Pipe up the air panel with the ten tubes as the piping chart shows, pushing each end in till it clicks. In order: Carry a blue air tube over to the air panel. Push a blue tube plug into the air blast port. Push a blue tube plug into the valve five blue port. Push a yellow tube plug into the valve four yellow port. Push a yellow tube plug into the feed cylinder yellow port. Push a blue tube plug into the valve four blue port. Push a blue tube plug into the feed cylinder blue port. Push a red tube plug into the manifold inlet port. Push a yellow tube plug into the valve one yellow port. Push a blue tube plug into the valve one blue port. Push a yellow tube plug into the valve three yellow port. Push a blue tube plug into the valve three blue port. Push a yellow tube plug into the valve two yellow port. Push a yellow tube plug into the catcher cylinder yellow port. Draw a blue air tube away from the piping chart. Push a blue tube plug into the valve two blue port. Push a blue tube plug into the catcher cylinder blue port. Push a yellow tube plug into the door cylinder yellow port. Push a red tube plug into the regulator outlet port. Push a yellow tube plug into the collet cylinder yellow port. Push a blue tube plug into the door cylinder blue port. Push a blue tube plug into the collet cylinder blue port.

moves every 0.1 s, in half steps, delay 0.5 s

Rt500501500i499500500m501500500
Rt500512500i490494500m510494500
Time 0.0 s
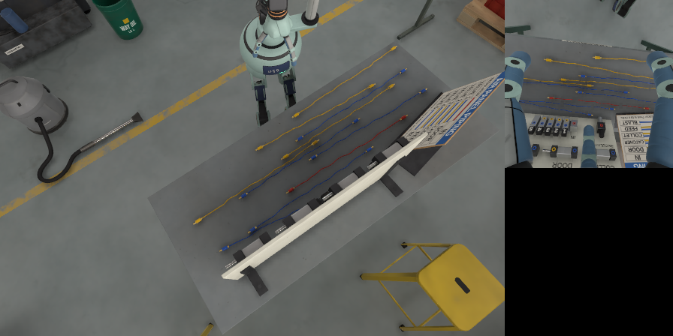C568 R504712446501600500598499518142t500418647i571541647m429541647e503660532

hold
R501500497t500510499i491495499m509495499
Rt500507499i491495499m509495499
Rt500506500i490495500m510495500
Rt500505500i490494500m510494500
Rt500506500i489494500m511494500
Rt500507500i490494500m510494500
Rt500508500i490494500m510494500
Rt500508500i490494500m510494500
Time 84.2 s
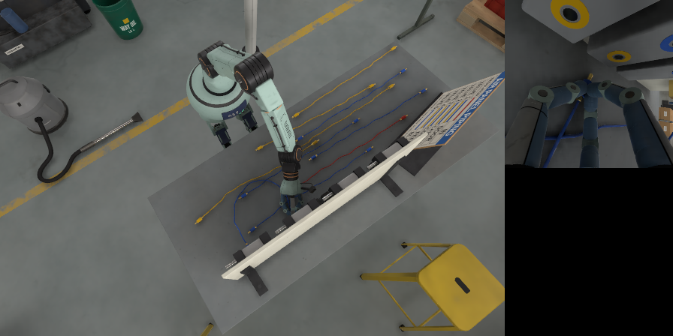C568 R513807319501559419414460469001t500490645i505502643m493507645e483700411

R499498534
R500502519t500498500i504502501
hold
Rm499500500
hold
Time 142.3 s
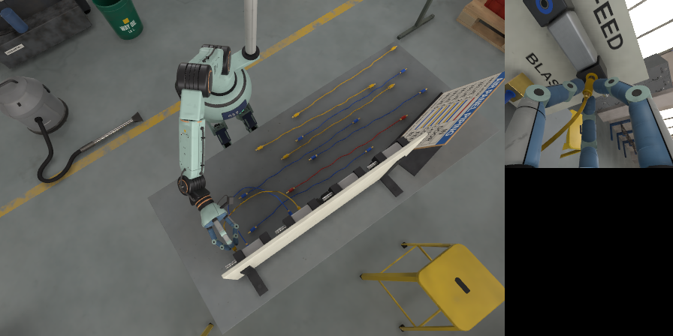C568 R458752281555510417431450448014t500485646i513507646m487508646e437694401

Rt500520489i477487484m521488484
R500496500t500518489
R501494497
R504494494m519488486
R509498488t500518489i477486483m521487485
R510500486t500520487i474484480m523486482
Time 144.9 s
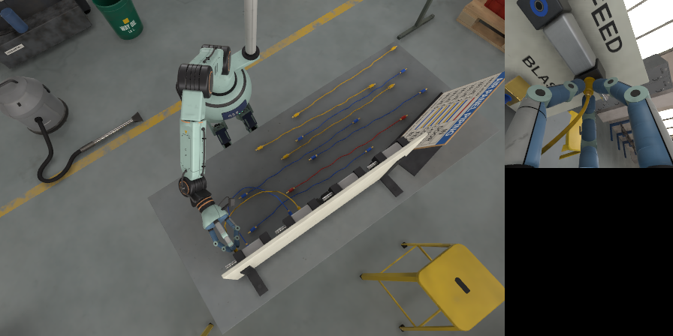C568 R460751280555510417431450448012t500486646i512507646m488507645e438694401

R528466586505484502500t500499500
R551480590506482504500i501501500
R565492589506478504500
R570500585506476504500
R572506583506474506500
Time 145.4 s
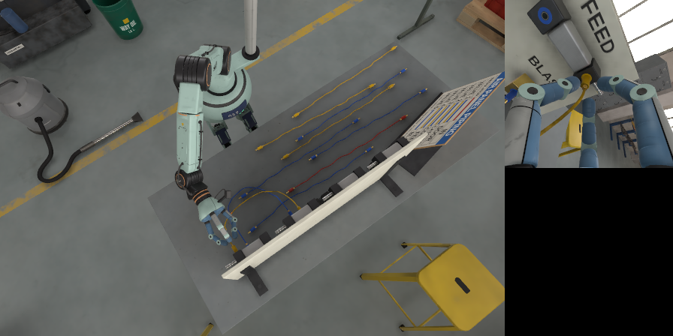C568 R457747287556511418431450447027t500478647i518510647m481511646e437688406

R575510582506472506500
R575512580506470506500
R575516580507470508500
R577518579505468509500
R578520578505468509500
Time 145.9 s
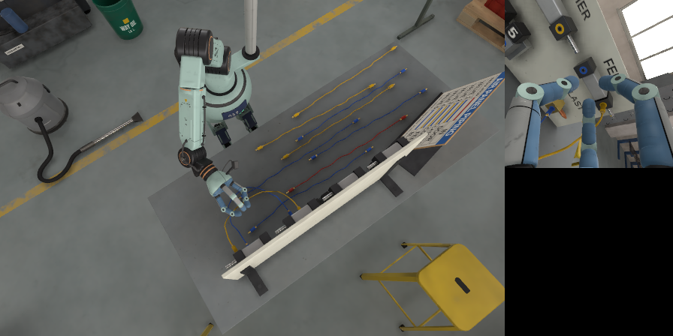C568 R470742311568516429443451434029t500477647i520512647m481511646e441676420

R578520576505468509500
R578524578506466511500
R578524576504466511500
R577526575503466509500
R577528575503466509500
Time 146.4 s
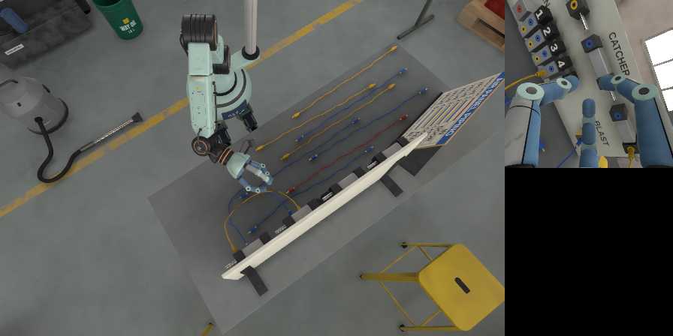C568 R491746333582525449465451420029t500477647i520512647m481511646e446672428

R577530575503466509500
R577530573501468510500
R576530571501468510500
R576532571500468511500
R576536571500468511500
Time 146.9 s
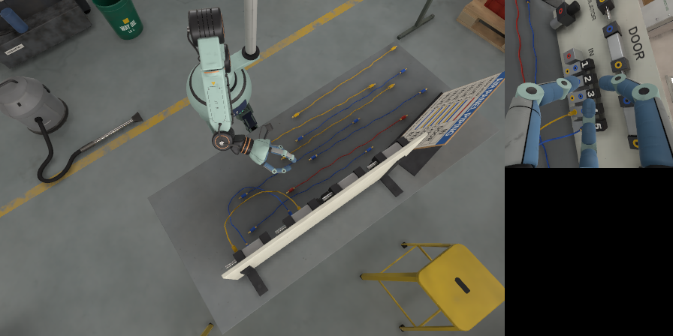C568 R512753355591534476494452412029t500477647i520512647m481511646e451671431

R578538570500468511500
R575538569499470509500
R575542569499472509500
R575544569497472510500
R575548567496474508500
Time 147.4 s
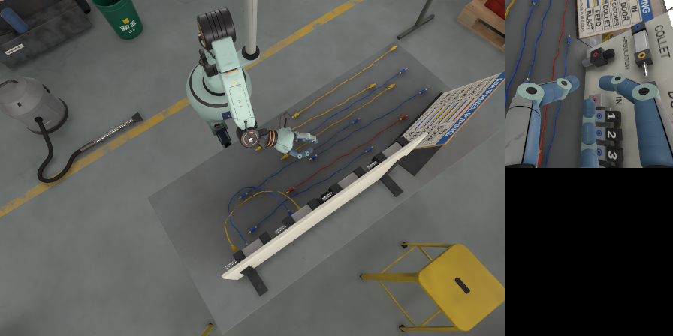C568 R534761375590543503525454414029t500477647i520512647m481511646e458673430

R572552566498476507500
R569556563498478507500
R566560560496478506500
R559566553496480506500
R551566542498484505500
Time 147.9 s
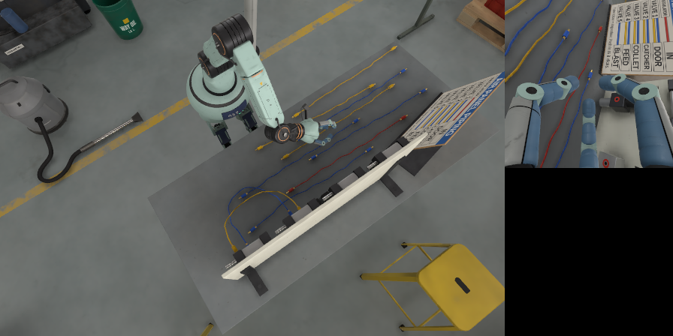C568 R555773395581551527552457426029t500477647i520512647m481511646e470678427

R535560528499490503500
R521546518498496501500
R509524507
R501508504500500500500
hold
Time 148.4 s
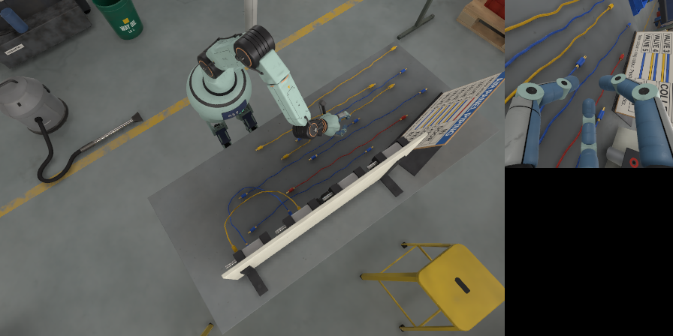C568 R573789412571557542569459440029t500477647i520512647m481511646e486689425

hold
R513502506
R529506515
R540514522
R543522525
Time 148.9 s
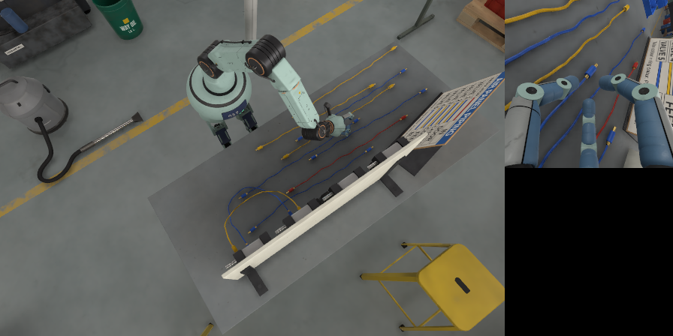C568 R579799416568559544572460444029t500477647i520512647m481511646e493696423

R540530522
R529534517
R519532510
R508526504t500506500i495497500m504497500
R503522501t500509501i490494500m508494501
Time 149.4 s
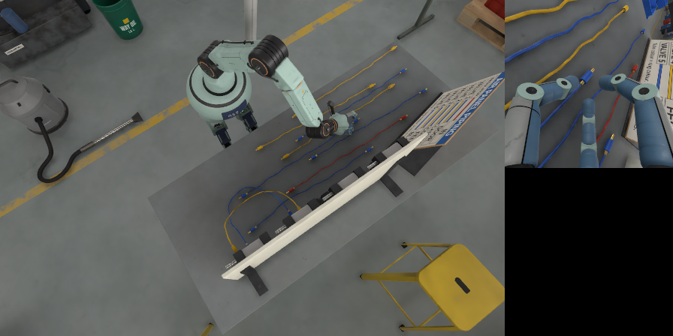C568 R584801419567559545572460444029t500477647i520512647m481511646e496698424

R503520501t500507502i490494500m507493501
R503518501t500497501i496498498m499496499
Rt500497500i496497496m502493496
Rt500500498i494496494m505490494
hold
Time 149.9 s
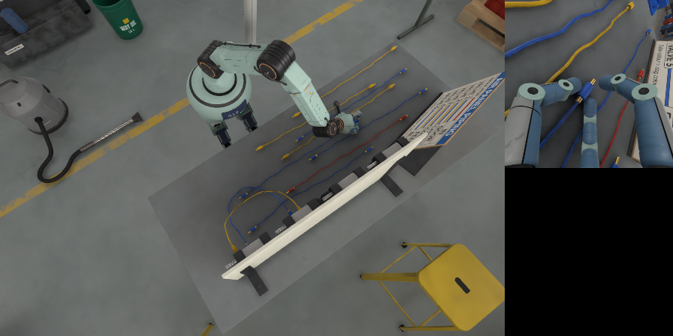C568 R590807423568558545572460444024t500483645i519511647m484512646e502704424

R501512497t500501500i495497497m506490496
R501510497
R501508497
hold
R500508500
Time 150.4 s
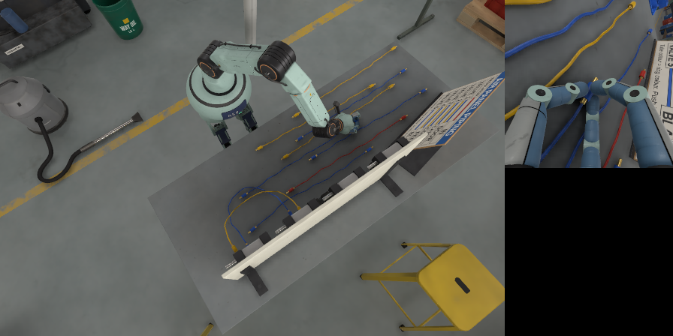C568 R591808423568558545572459444008t500491643i509505644m490512645e502705424

hold
R500504500
R500498500
R499490498t500503500i497499499
R499480498
R497466499t500504498i504502502m502495498
R495456498t500502499i507503504m499497500
R494452496t500501499i503502502
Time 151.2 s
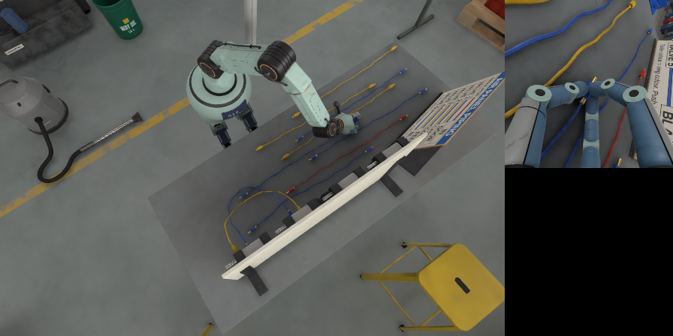C568 R591808423568558545572460444007t500490643i508504643m490511645e502705424

R494456496
R497474499t500502499m502497499
R500492500
hold
hold
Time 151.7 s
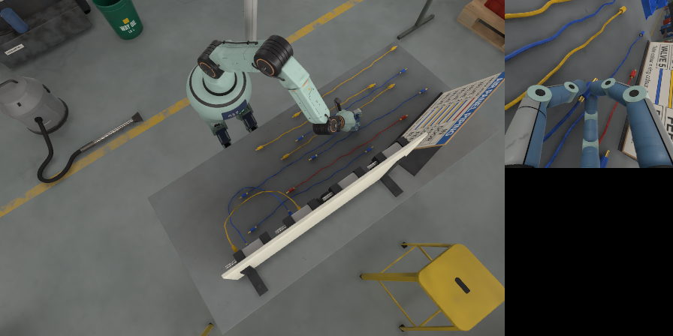C568 R590800422568559544572459444010t500488645i510505644m489510645e499700426

R515482512504500494500
R530464525509502488500
R542446536510504481500
R547432538513504476500
R542422536516508473500i499499500m503498499
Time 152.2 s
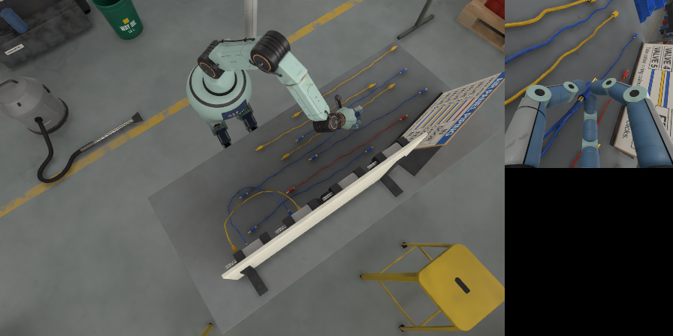C568 R590795422568559544572460444010t500487645i510505644m488509646e497696427

R533416529518512472500t500504498i498499499m504497498
R522412520517516471500t500505498i497498499m505497498
R511410513515518471500t500506498i496498498m506496497
R501410504513520472500t500506498i496498498
R494408500513522470500t500505498i498499499m504495497
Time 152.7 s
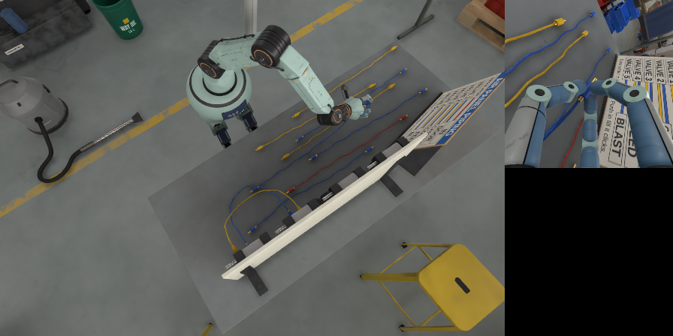C568 R599781430577544547564455438010t500487645i510505644m488510646e498694431

R486404496511524471500t500505497m505494497
R480402492508526474500t500506496i498498498m507493496
R474402486507526476500t500505497i499499500m506494497
R469402483505526477500t500504498i501500500m504495497
R463404479503526480500t500503499i502501501m503495498
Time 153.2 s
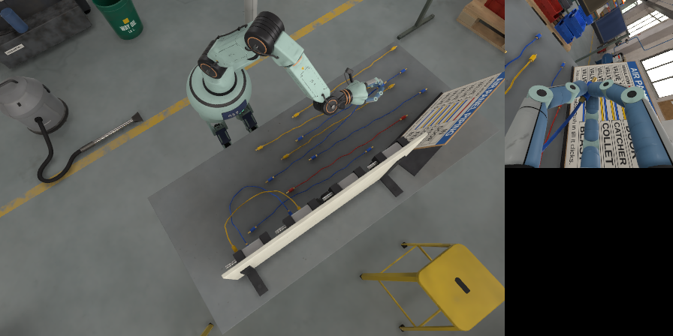C568 R603757434591516538540451423006t500489645i506504643m490511646e493686436

R458408477502526482500t500504498i501500500
R455410474500526483500t500503498i501501501m502496498
R452412472501526485500t500504498i498500499m503494497
R450414471500526487500t500505498i497499499m505494497
R447416470500526487500t500506497i496498497m506493496
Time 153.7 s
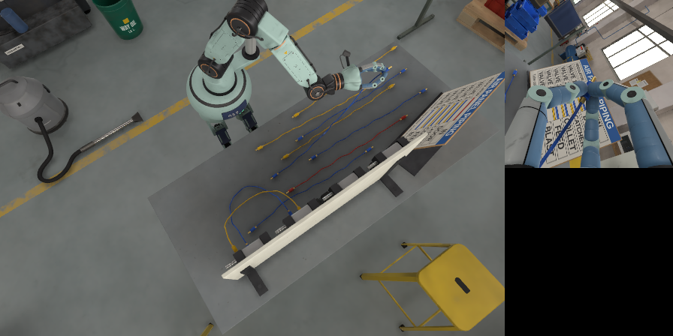C568 R596729430599492515509450414006t500489644i507503643m491511646e480675444

R444418467499528490500i497498498
R443420465499528490500t500507497m507493496
R441420464499528490500i498498500
R438422462497528492500
R437426461497528492500
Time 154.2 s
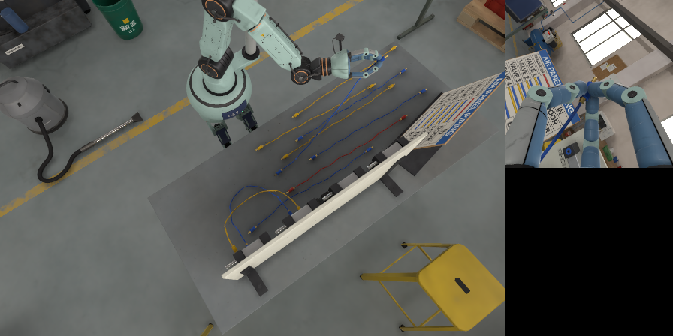C568 R583705422597479491482451415006t500489644i507504643m490511646e462665453

R437428461497526492500
R434430457498526494500
R434432457498526494500
R432432458496524495500
R431434454497524497500
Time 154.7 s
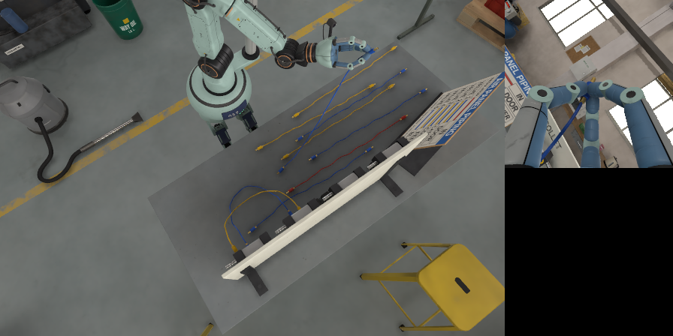C568 R566684412590471468457452423005t500490644i506503643m491511646e443660463

R429438455499522498500t500506497i500499500m506493497
R427438456499522496500t500507496i499499499m507492496
R425440454499522496500
R422444453499520498500i499499499
R420446454499520498500
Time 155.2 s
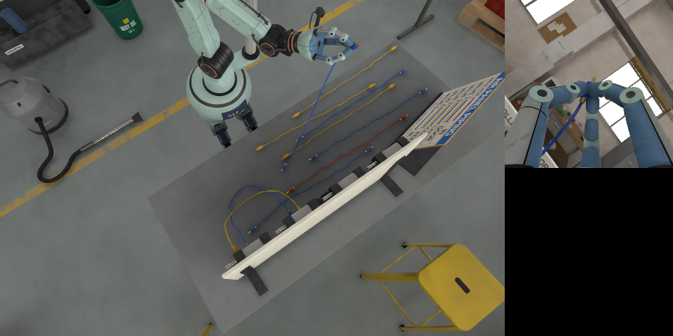C568 R547665400579465450439453437005t500490645i506503643m491511646e428660472

R419450456500520500500
R415454458500518500500
R411458459500518500500
R408464460500516500500i500499500
R404468462499516498500
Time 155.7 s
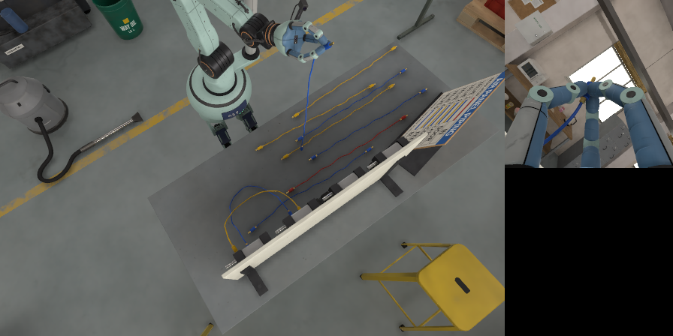C568 R527649387568463436427453450005t500490644i506503643m491511646e421662483

R402474462502516499500
R401478465502516499500
R401482467500516500500
R399484466500516500500
R397490466502514499500
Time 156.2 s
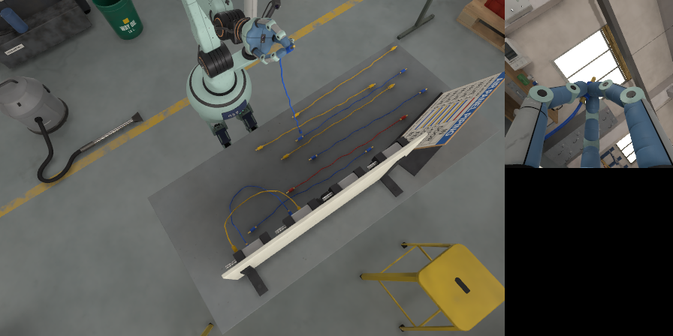C568 R503637377557462427420453462005t500490644i506503643m491511646e425663498

R397492466501514497500
R397496466499514498500
R420500473500512500500i501499500m506491495
R463500485
Rt500505497i501500501m505492496
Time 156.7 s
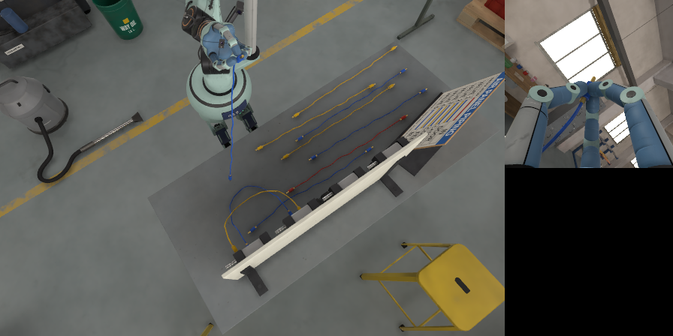C568 R475632368546463420416453473005t500490644i506503643m491511646e445665504

R501500502499500498500t500504498i501501501m503493497
hold
Rt500501500i502502501m500495499
Ri500501500
hold
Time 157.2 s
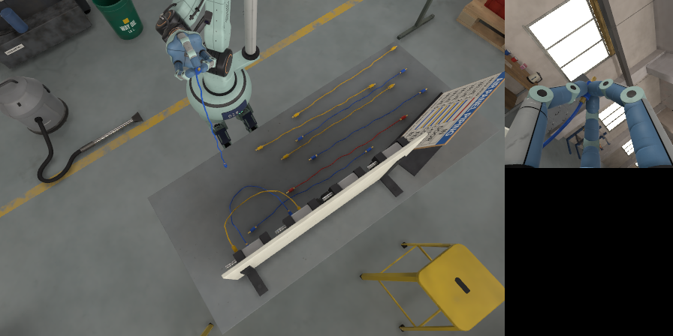C568 R457631362539463416414453480006t500490644i507503644m491511646e458664496

hold
hold
hold
hold
hold
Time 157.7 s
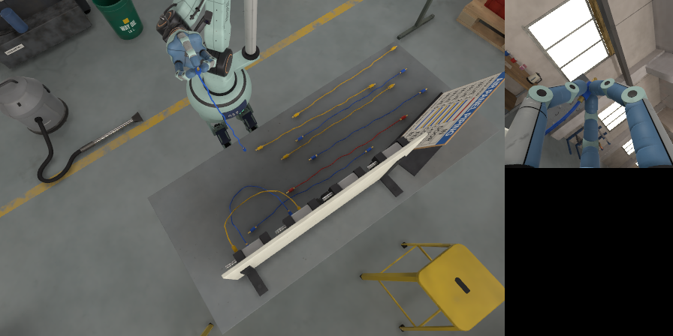C568 R457631362539462416413454481008t500488645i508504645m489510646e458664496

hold
hold
hold
hold
hold
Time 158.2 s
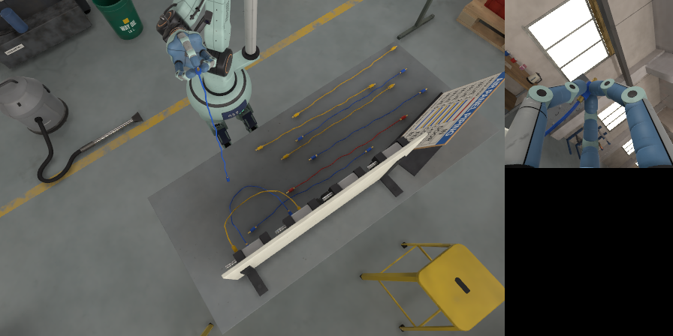C568 R457631362539462416414454481008t500488645i508504644m489510646e458664496

hold
hold
hold
hold
hold
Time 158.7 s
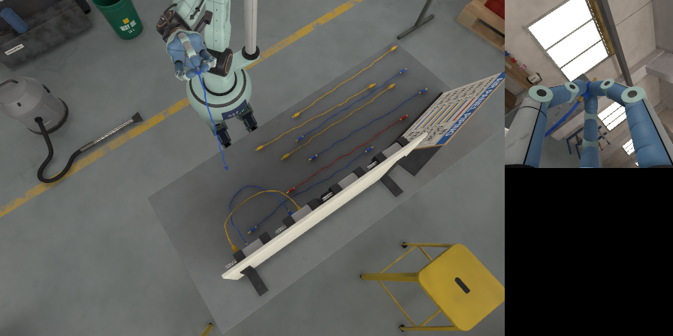C568 R457631362539462416414454481008t500488645i508504644m489510646e458664496

hold
hold
hold
hold
hold
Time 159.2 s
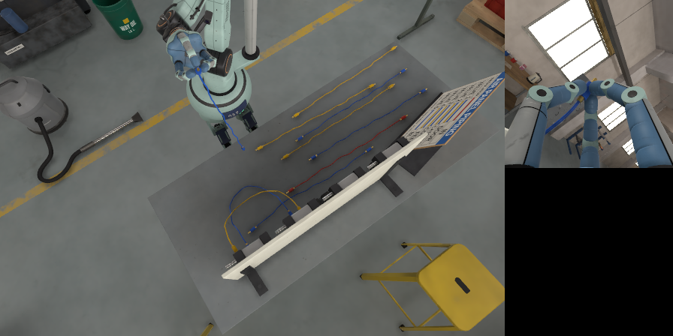C568 R457631362539462416414454481008t500488645i508504644m489510646e458664496

hold
hold
hold
hold
hold
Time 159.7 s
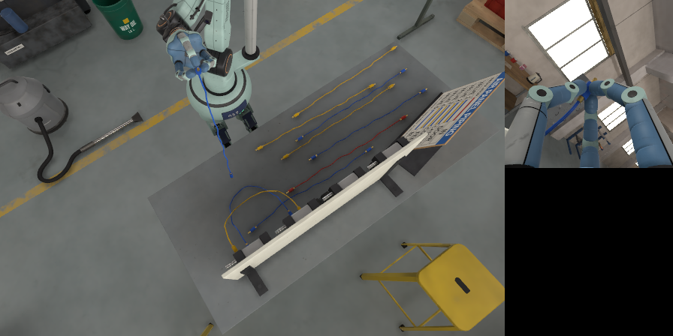C568 R457631362539462416414454481008t500488645i508504644m489510646e458664496

hold
hold
hold
hold
hold
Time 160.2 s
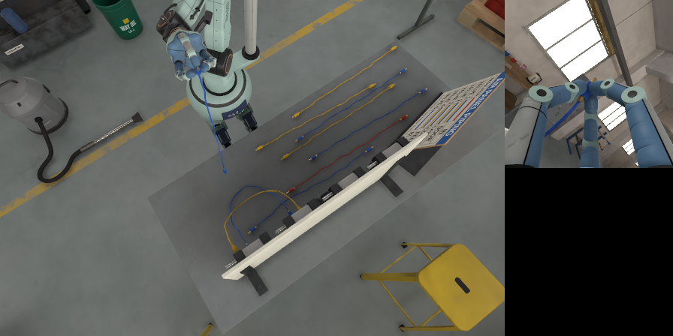C568 R457631362539462416414454481008t500488645i508504644m489510646e458664496

hold
hold
hold
hold
hold
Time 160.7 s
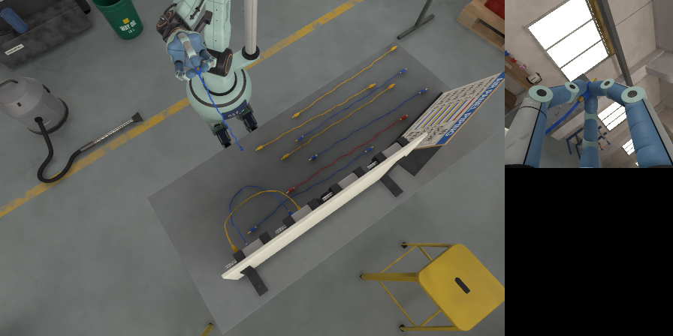C568 R457631362539462416414454481008t500488645i508504644m489510646e458664496

hold
hold
hold
hold
hold
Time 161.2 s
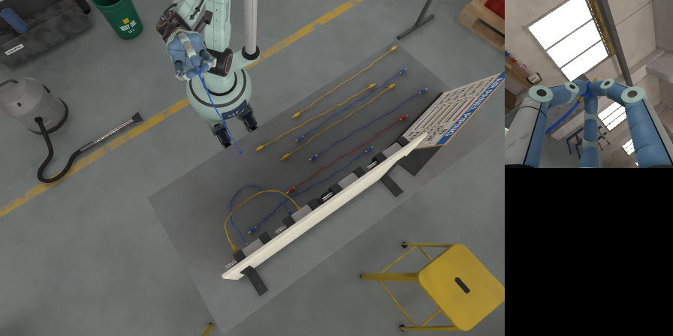C568 R457631362539462416414454481008t500488645i508504644m489510646e458664496

hold
hold
hold
hold
hold
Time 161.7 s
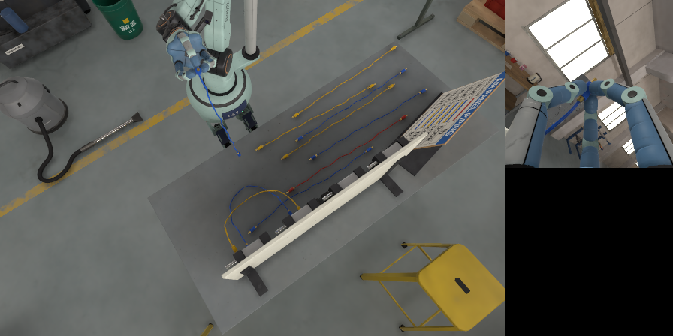C568 R457631362539462416414454481008t500488645i508504644m489510646e458664496

hold
hold
hold
hold
hold
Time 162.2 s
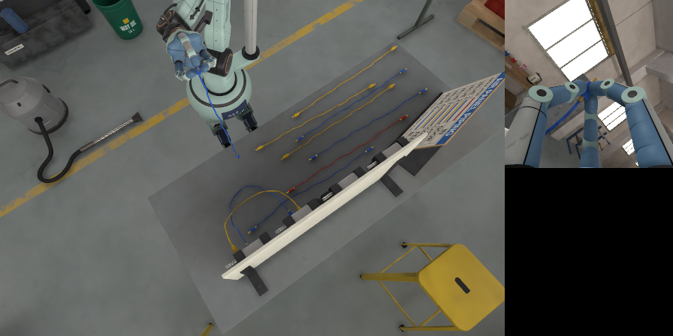C568 R457631362539462416414454481008t500488645i508504644m489510646e458664496

hold
hold
hold
hold
hold
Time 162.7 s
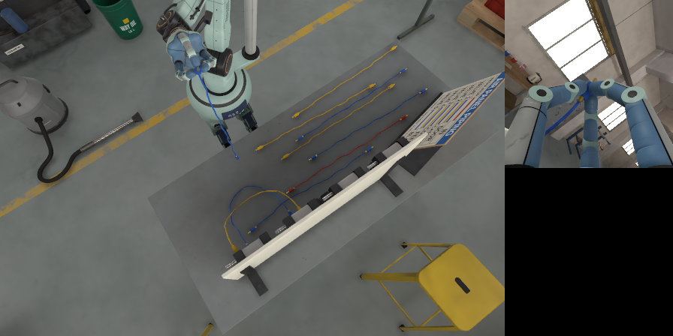C568 R457631362539462416414454481008t500488645i508504644m489510646e458664496

hold
hold
hold
hold
hold
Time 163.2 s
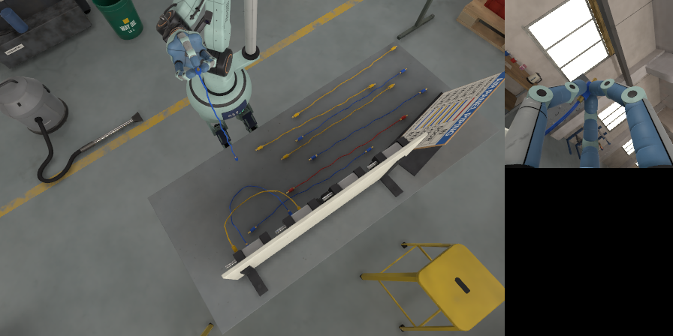C568 R457631362539462416414454481008t500488645i508504644m489510646e458664496

hold
hold
hold
hold
hold
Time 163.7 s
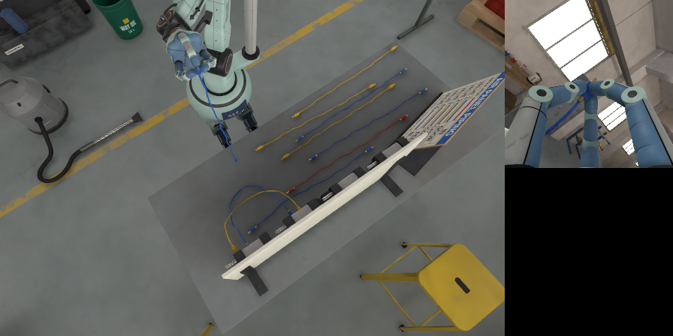C568 R457631362539462416414454481008t500488645i508504644m489510646e458664496

hold
hold
hold
hold
hold
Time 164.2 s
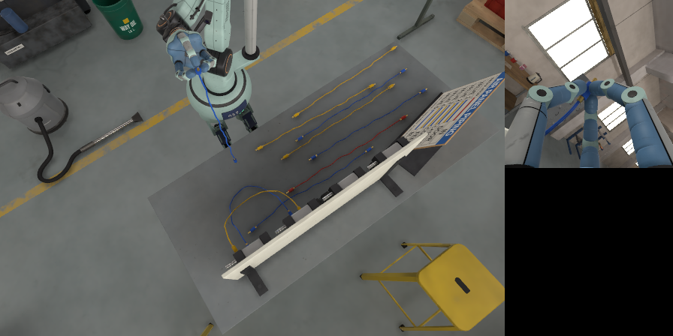C568 R457631362539462416414454481008t500488645i508504644m489510646e458664496

hold
hold
hold
hold
hold
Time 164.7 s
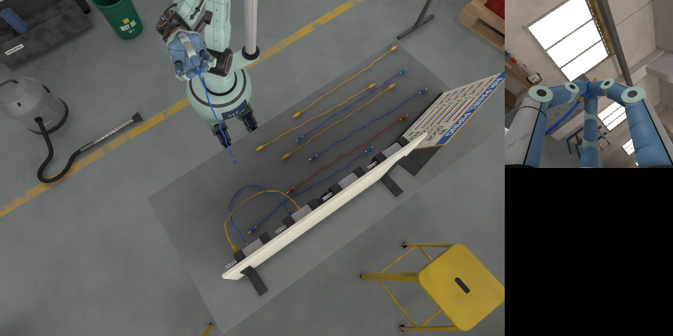C568 R457631362539462416414454481008t500488645i508504644m489510646e458664496

hold
hold
hold
hold
hold
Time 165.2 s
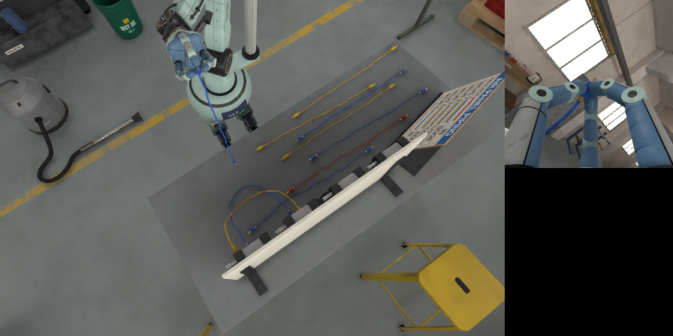C568 R457631362539462416414454481008t500488645i508504644m489510646e458664496

hold
hold
hold
hold
hold
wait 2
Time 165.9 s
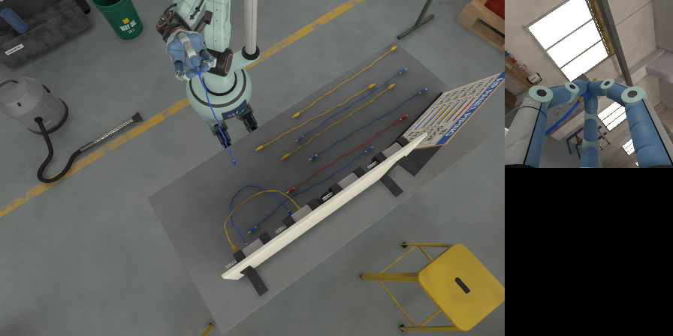C568 R457631362539462416414454481008t500488645i508504644m489510646e458664496

R499500496500508500500
R497500492498518501500
R497502491498528501500
R496504489497534499500
R493504486499534498500m503497499
R492506484500532500500t500504498i498499499m505497498
R489506481500532500500t500505497i497498498m506496497
R482508474500536500500m505496497
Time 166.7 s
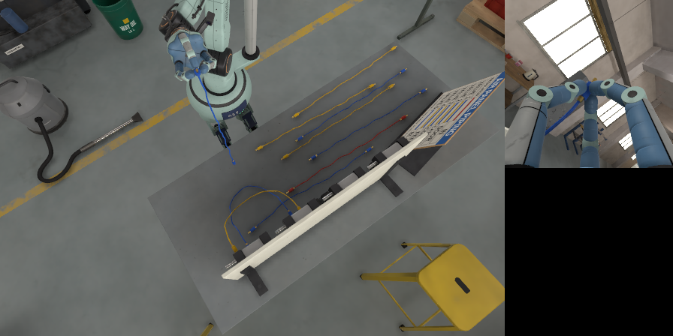C568 R456631361534462414413454486008t500488646i508504644m489510646e456664498

R471512466500538500500t500503499i500501500m502496499
R458514460502538499500t500504498i501500500m503496498
R443514452502536499500t500505497i499499499m504495497
R429514442500534500500t500506497i497498498m506494496
R419514437498528501500t500506497i496498498m507494496
